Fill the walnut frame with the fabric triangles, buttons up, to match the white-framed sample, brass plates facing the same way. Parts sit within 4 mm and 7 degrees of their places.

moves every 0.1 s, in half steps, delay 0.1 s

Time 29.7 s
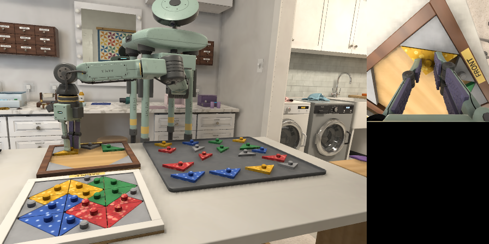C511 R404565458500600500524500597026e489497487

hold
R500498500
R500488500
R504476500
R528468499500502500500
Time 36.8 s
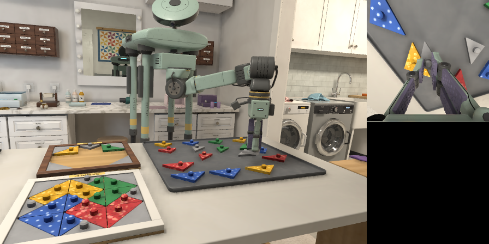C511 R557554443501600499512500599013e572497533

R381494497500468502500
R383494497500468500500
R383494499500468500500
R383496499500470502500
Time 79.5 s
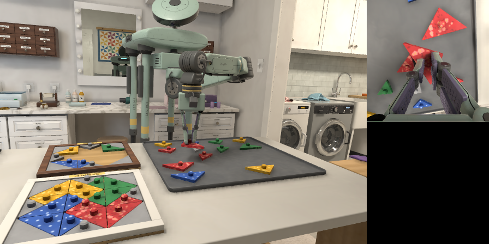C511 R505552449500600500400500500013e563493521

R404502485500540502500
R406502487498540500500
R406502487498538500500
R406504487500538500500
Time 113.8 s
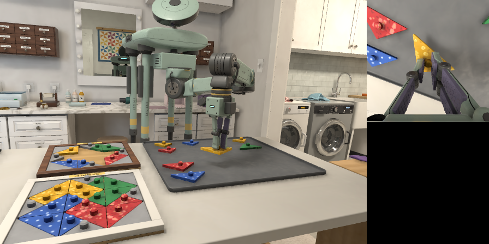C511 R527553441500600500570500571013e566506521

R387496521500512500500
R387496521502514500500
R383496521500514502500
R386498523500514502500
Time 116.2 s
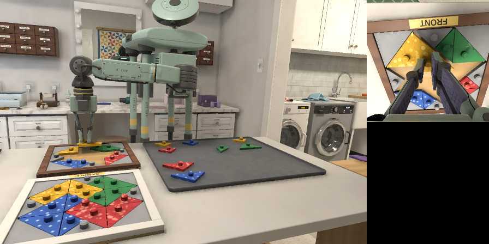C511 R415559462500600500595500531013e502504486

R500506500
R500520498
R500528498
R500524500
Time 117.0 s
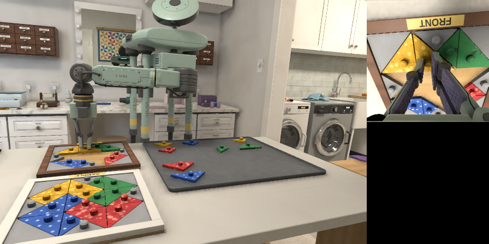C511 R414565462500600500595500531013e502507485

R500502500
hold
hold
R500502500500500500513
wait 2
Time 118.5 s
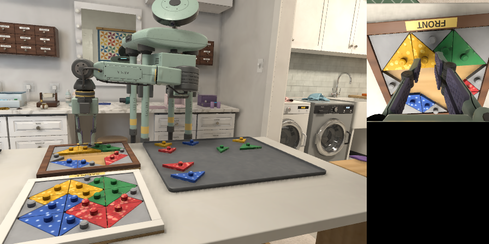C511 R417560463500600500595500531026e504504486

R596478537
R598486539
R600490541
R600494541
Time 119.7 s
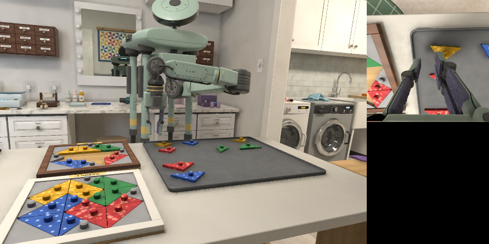C511 R476556487500600499596500529026e561507515

R529524511
hold
hold
hold
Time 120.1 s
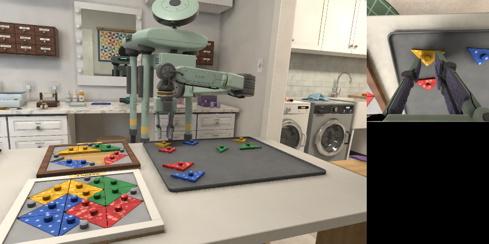C511 R483560490500600500596500529026e567510522

R500500500
R500504500
R500516500
R498528502
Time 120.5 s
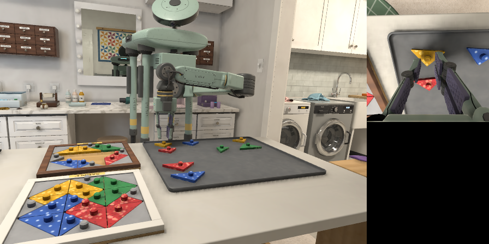C511 R483561490500600500596500529026e567510521

R498526502
R498518500
R500508500
hold
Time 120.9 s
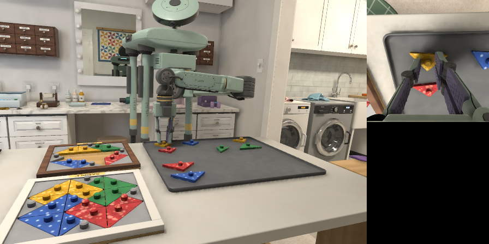C511 R483565490500600500596500529026e567512521

hold
hold
R500500500500500500474
hold
hold
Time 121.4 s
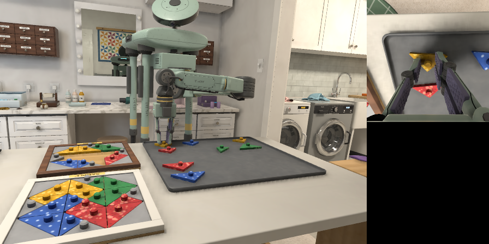C511 R483565490500600500596500529026e567512521

hold
hold
hold
hold
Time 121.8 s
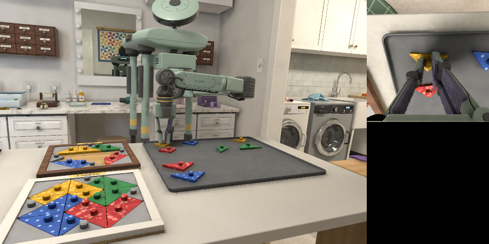C511 R483565490500600500596500529013e567512521

hold
R500490500
R500474500
R487460493
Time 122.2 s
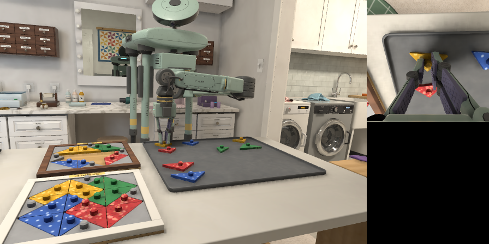C511 R483564490500600500596500529013e567511521

R468458483500498500500
R443460467500496500500
R420470457500494500500e427480427
R405478449500494500500e414480422
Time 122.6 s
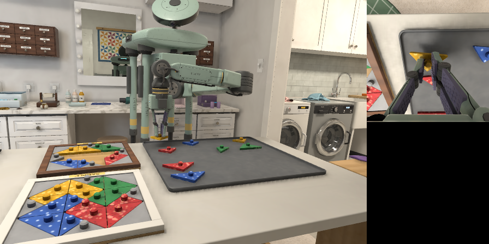C511 R477557486500600500595500530013e562507515

R401484447e411482428
R403488447498496502500e410486438
R401492447498494502500
R403496447498494500500
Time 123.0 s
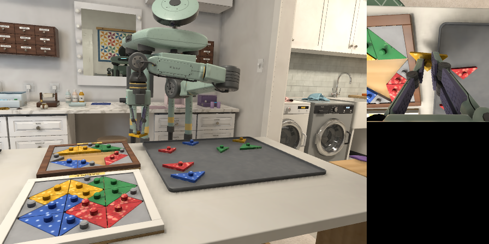C511 R454552474500600501594499534013e538502497

R400498445498494500500
R400502445498494502500
R400504445498494502500
R402506445
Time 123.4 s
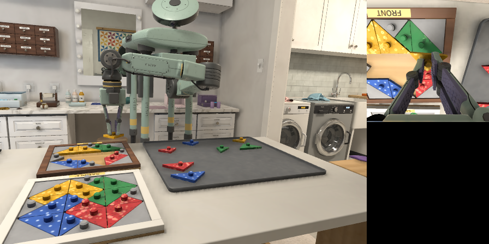C511 R436552465500600501593499538013e522501490

R400508445498496500500
R405512447498494500500
R411518450496494502500
R428524459496496502500
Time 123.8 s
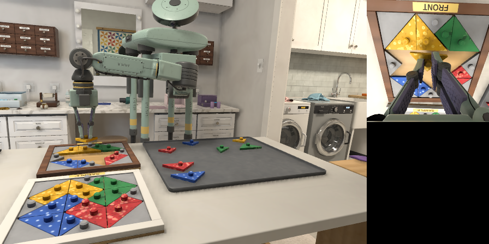C511 R416553454501600501591499541013e499502486

R451528468498496500500
R472524481498496500500
hold
hold
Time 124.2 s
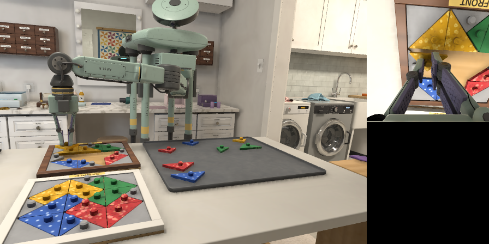C511 R404559447500600500590500544013e485505486

hold
hold
R500514498500498500500
R500526498500496500500
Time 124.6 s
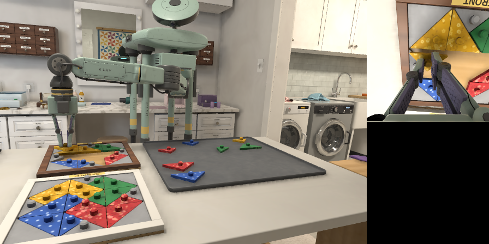C511 R404559447500600500590500544013e485505486

R500528500
R500520500
R496514500
R494512501
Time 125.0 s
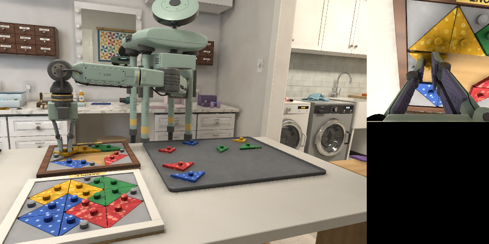C511 R404563447500600500589500545013e486507485

R494508501
R498504500
hold
hold
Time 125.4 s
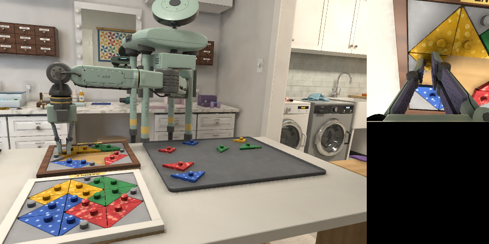C511 R403565447500600500589500545013e485508485

R502500500500500500513
hold
R500500500
hold
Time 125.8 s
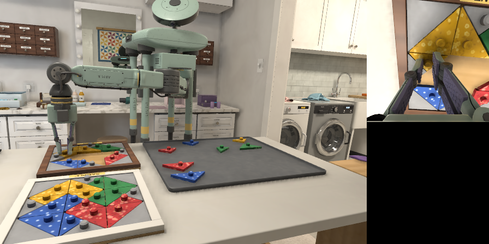C511 R403565447500600500589500545021e485508485

hold
hold
R500494500
R500482500
R512470495
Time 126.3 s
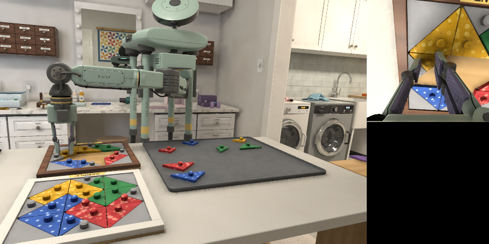C511 R403565447500600500589500545026e485507486

R535464489
R564464480
R588470472500502500500
R599478467
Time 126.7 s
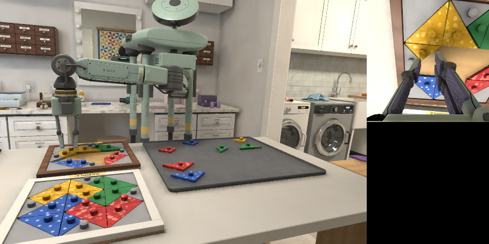C511 R410558445500600500589500545026e490505485

R601486468
R605488468
R605492466
R605494466
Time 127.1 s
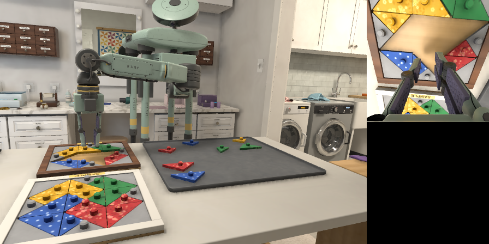C511 R431555438500600500590501545026e507503487

R603496466502502500500
R601496466
R601498466500502498500
R603500466
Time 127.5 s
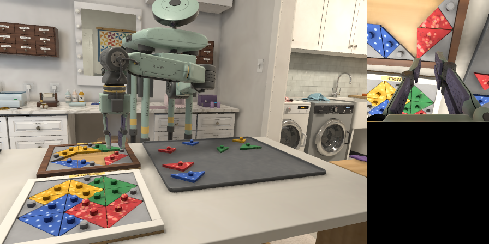C511 R452554431499600500590500544026e521503490

R603502466
R603504468500502500500
R603504468
R603506466
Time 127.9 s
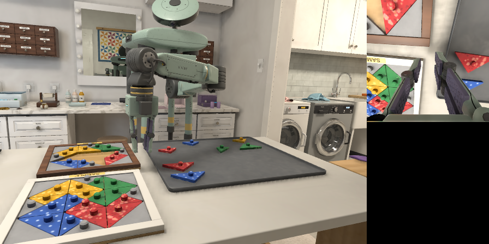C511 R474554424500600500590500543026e531503494

R601508466
R601514466
R594516471500502500500
R576520475
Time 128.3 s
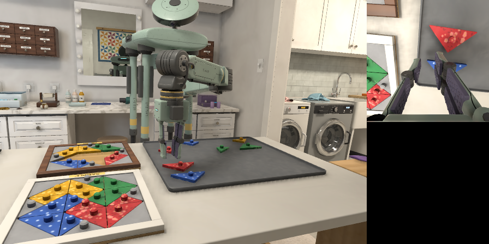C511 R495555417500600500591500542026e538505497

R555524483
R531520489
R514510497
hold
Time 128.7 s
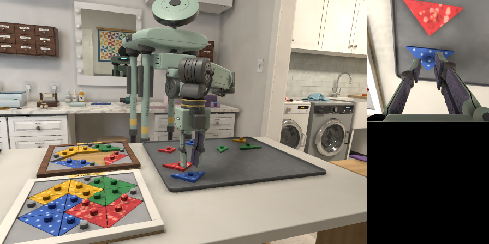C511 R508560414499600500591500542026e540507498

R500500500
hold
R498508500
R498524500
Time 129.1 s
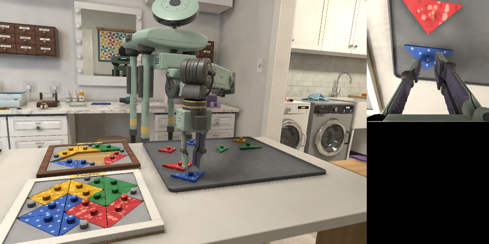C511 R508560413500600500591500542026e540507498

R500530500
R502524500
R500512500
hold
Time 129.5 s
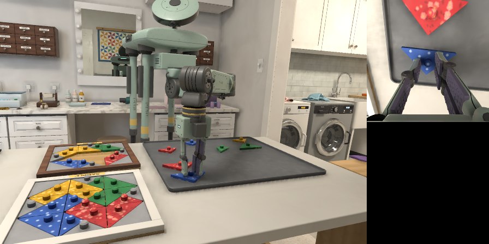C511 R508565413500600500591500542026e541510498

hold
hold
R500500500500500500474
hold
hold
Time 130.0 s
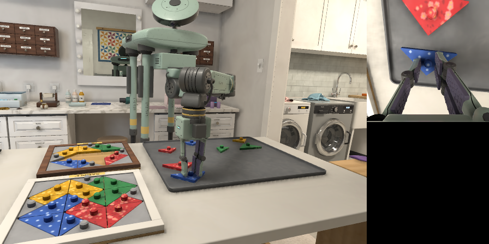C511 R508566413500600500591500542022e541510498

hold
hold
hold
hold
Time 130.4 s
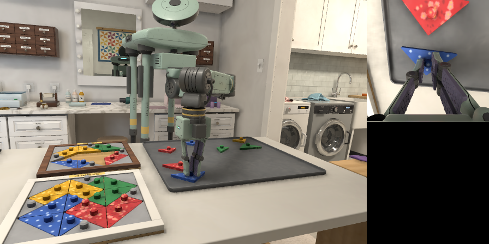C511 R508566413500600500591500542013e541510498

hold
R500490500
R500474500
R486460503500496500500
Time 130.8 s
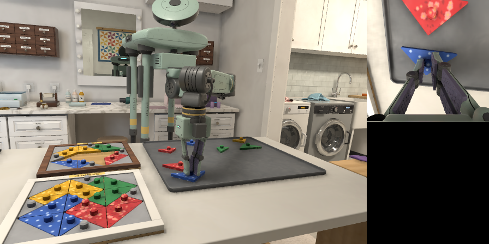C511 R508564413500600500591500542013e541510498

R465456509500486500500
R437460516500478498500
R414470524500476500500
R398478528500476500500
